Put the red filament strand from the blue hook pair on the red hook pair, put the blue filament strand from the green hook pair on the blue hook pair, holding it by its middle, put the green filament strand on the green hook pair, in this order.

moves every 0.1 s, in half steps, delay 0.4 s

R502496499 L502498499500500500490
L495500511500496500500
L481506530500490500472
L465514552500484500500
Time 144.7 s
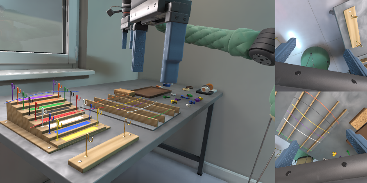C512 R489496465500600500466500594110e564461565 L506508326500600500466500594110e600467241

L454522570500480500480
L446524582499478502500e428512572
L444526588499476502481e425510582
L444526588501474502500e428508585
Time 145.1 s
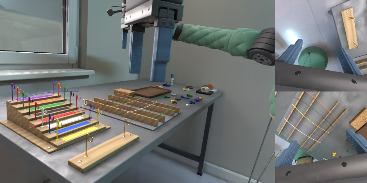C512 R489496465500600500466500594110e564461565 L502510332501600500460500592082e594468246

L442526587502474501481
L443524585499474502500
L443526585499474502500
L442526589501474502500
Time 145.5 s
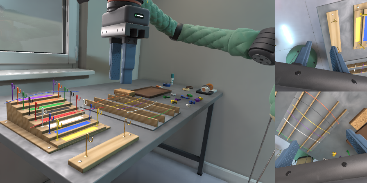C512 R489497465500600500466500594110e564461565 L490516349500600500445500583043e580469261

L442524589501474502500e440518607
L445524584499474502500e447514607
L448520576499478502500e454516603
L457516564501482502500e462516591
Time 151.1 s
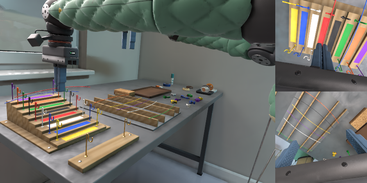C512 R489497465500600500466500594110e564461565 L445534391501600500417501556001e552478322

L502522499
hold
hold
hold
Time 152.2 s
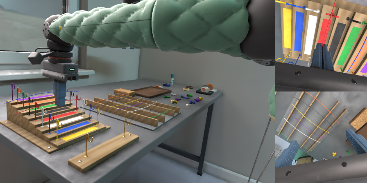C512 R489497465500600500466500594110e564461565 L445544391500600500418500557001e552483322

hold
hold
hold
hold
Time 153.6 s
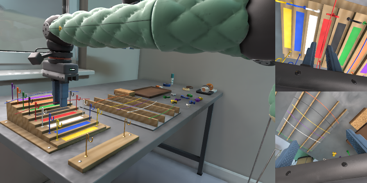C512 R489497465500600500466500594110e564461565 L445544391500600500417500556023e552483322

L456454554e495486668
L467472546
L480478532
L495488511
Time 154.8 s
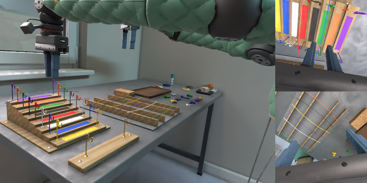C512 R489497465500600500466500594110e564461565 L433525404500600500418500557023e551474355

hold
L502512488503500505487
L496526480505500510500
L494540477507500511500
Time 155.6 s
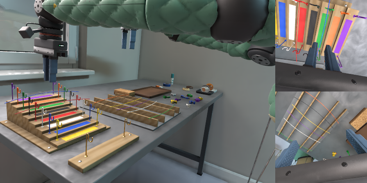C512 R489497465500600500466500594110e564461565 L431531401495600503418494556010e550477346

L504520501504500507500
L504510499
R502496499
L504496499
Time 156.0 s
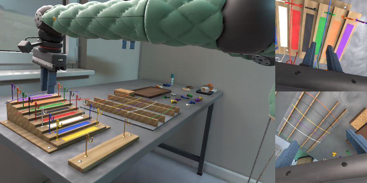C512 R489497465500600500466500594110e564461565 L430538401489599508418486556024e550481339

L504496499500502500476
hold
L504496499500500500500
hold
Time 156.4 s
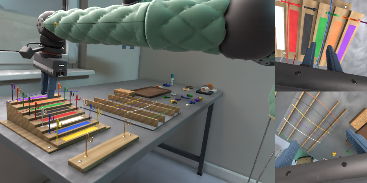C512 R489497465500600500466500594110e564461565 L430540401486599509418484556024e551483336

hold
hold
hold
hold
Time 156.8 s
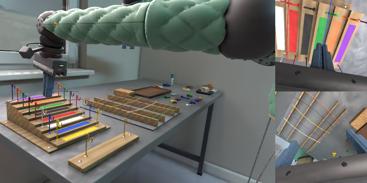C512 R489497465500600500466500594110e564461565 L430540401486599509419484556001e551483336

L505482497
L505468497e498490533
Re495496496 L510448495e499478525
L521440487499500498500e501474509
L545458468495500494500
L570484450495500490500
L581510441495500490500
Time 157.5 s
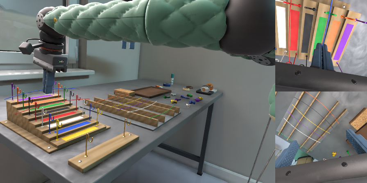C512 R489496465500600500466500594110e564460565 L430537401487599509419484556001e551482336

R503496497 L581522439493500489500
L575528447493500489500e514514440
L565524457495500488500
L552518466497498491500
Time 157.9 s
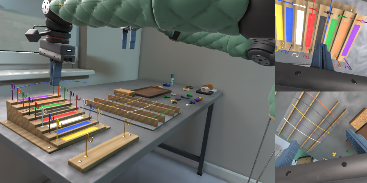C512 R489496465500600500466500594110e564460565 L442531392491599505418490556001e553476318

R502498501 L539514474498498493500
R502496501 L524508484
hold
hold
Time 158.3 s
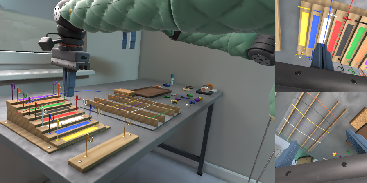C512 R490496465500600500466500594110e564460565 L455535384497600501418497557001e556477306

hold
L502496499
R503496497 L502500499
L502516499498500499500
L502532499
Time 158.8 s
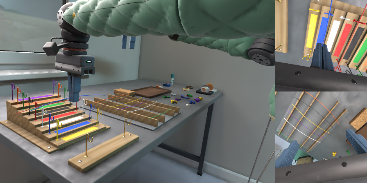C512 R489497465500600500466500594110e564460565 L458537381499600500417499556001e558478301

L502538501
L502536499
L502528499
L502520499e494516519
L502508499
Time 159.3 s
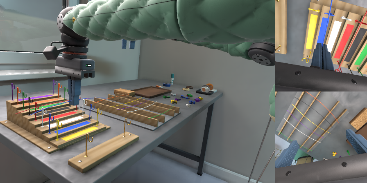C512 R489497465500600500466500594110e564460565 L458542381500600500417500556001e557482301

hold
hold
hold
L502498499500502500523
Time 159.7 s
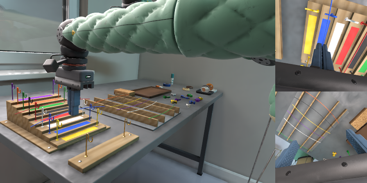C512 R489496465500600500466500594110e564460565 L458548381500600500417500556001e557484302

hold
L504496499500500500500
hold
L502496499
hold
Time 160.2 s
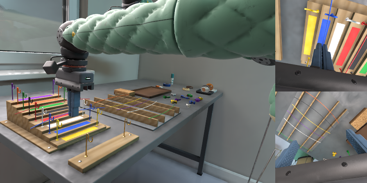C512 R489497465500600500466500594110e564460565 L458549381500600500418500557013e557484302

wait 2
L502472501
L508448502
L532438518
R504496499e492502493 L560448535e501480496
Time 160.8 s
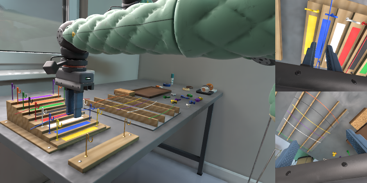C512 R489497465500600500466500594110e564460565 L458548381500600499417500556023e557484302

Re492504493 L582470552500498500500e500488492
L591488557e501500496
L595502560e500508500
L595504560e499508504
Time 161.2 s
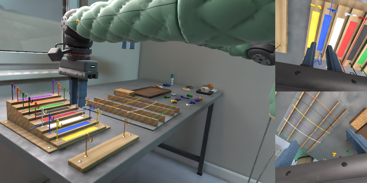C512 R490497465500600500466500594110e564460565 L464538385500600500417500556023e558479299

L595506560501498498500e498514506
L595506558e494514513
Re493498496 L598506561e495510515
L598506561500498500500
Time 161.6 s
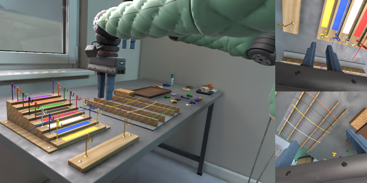C512 R490497465500600500466500594110e564460565 L481538396499600499417500556023e559477297

L595508560
L595500560
L597504559501498498500e489510530
Re495498496 L595504558e490506534
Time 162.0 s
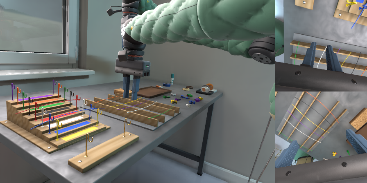C512 R490497465500600500466500594110e564459565 L500539409500600499416500555023e559477297

L589504556e486508538
Re495510496 L579508549e487514536
R501492498 L561498540
L546504527500498500500
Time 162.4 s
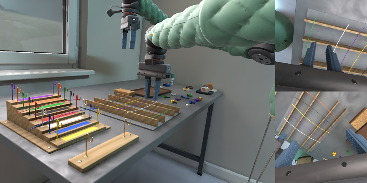C512 R489496465500600500466500594110e564459565 L522541423500600499415500553023e557478302

L525496514
L511498503
hold
hold
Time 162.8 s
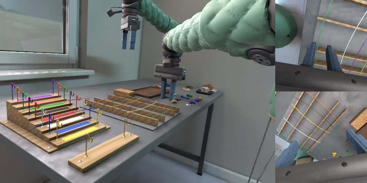C512 R489497465500600500466500594110e564460565 L535542432500600499415500553023e555479308

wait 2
L501512496
L499530491
L497542489502500501500
L495544488
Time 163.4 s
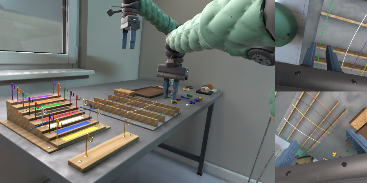C512 R489497465500600500466500594110e564460565 L536542432500600499415500553023e555479308

L497538491
L496530493
L500524494
L500520494
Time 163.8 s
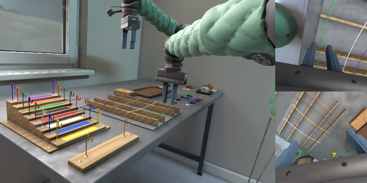C512 R489497465500600500466500594110e564460565 L535549431500600500415500553023e556484306

L501510496
L501502498
hold
L502496499500500500476
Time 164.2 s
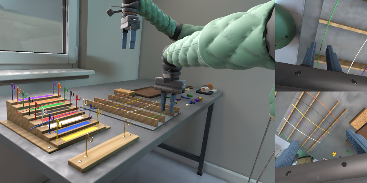C512 R489497465500600500466500594110e564460565 L534555429500600500415500553023e556487306

hold
hold
hold
hold
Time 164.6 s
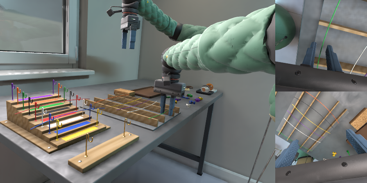C512 R489496465500600500466500594110e564460565 L534557429500600500415500553023e556488305

hold
L502480501e498494506
L498460499e497480503
Re495504496 L489438497502500501500e500470500
L474432490502500501500
L443434483501500502500
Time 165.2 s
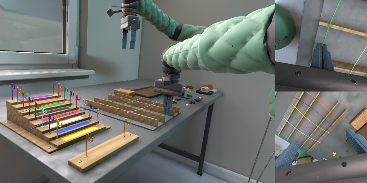C512 R489497465500600500466500594110e564460565 L534557429500600500415500553001e556487305

L418456473501502502500
L402470470503502505500
L400478472503502505500e498494506
L398482471503502505500e497496510
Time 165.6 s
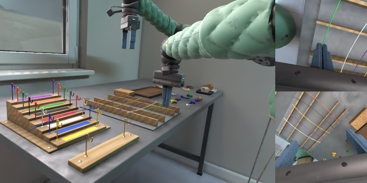C512 R489496465500600500466500594110e564460565 L530545428499600501415499553001e556480304

L400484472503502505500e496500513
L399486469503500505500
L398484471503500505500
L398484471503502505500
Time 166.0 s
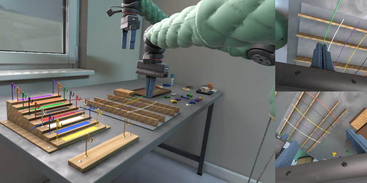C512 R489497465500600500466500594110e564460565 L509539422497600502416496554001e557478303

L401484470503502505500e490504534
L401484470502500507500e488504540
L400484472502500507500e488502547
L400486472503502505500e488508553
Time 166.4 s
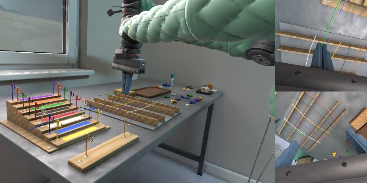C512 R489496465500600500466500594110e564461565 L487537416495600505416493554001e556479306

L399486469503502505500e485508562
L398484471502502507500
L400484472
L410486473503500505500
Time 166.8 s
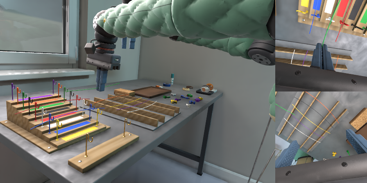C512 R489497465500600500466500594110e564461565 L466534410492599506417490555001e554478312

L419488477503500505500
L437490481e491504591
Re493500496 L458490487
L480490492501500504500
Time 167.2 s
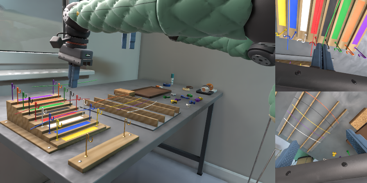C512 R489497465500600500466500594110e564461565 L444532404490599508418487556001e552478325

hold
hold
L504496499
L504500499
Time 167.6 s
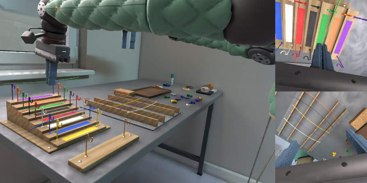C512 R490497465500600500466500594110e564461565 L431530400488599509418485555001e551478335

L502516499
L502534499498500499500
L503542497
L505538497
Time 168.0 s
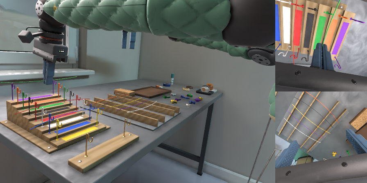C512 R489496465500600500466500594110e564461565 L431530400487599510418484555001e551478334

L505528497499500502500
L504518499e498516533
L504508499e498510535
Le497510537
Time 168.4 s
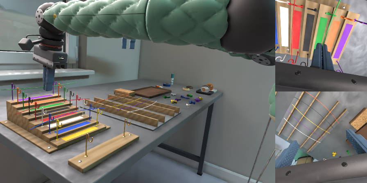C512 R489497465500600500466500594110e564461565 L431538400488599509418485556001e551483335

hold
hold
L505498497500500500523
hold
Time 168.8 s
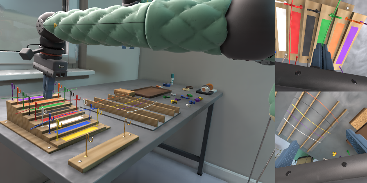C512 R489496465500600500466500594110e564460565 L431541400487599508418484556001e551483335

hold
L502496499
hold
hold
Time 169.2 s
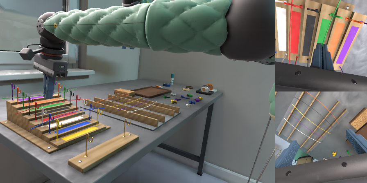C512 R489497465500600500466500594110e564460565 L431542400487599508418485556007e551484335

L504496499
hold
hold
L504476499
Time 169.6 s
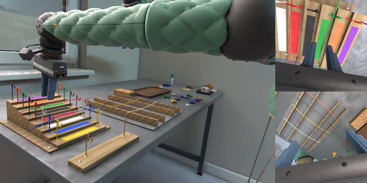C512 R489497465500600500466500594110e564460565 L431542400487599508418485556023e551484335

L504454499500500500507
L509430497
L518418495500500500540
L534412492500500500539e502460486
L549418490500500500540
L563422486500500500538
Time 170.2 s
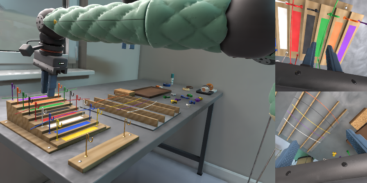C512 R489497465500600500466500594110e564460565 L431536400487599508418485556029e551480334

L572432484502500501519
L570446484
L565456486
L553464491
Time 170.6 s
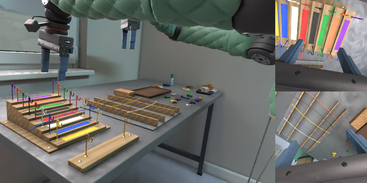C512 R489496465500600500466500594110e564460565 L438519398487599508418485556101e553471321

L540474493e504492487
L525486495
hold
hold
